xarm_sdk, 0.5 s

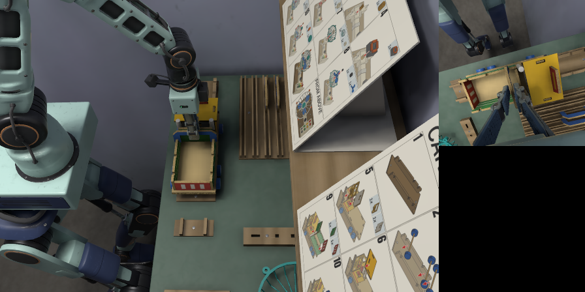R 363 116 121, 1 1 -100, 0 100 1, 13. Base. Camera 515 -562 1024, -8 57 -82, 100 3 -7
arm.set_servo_cartesian([362.8, 116.4, 121.4, 179.7, 0.4, -180.0])
arm.set_gripper_position(80)
base.move(0.0, 0.0, 0.0)

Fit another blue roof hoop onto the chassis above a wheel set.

arm.set_servo_cartesian([371.9, 126.1, 158.3, 179.6, 0.4, -175.1])
base.move(-0.2, -0.2, 0.0)
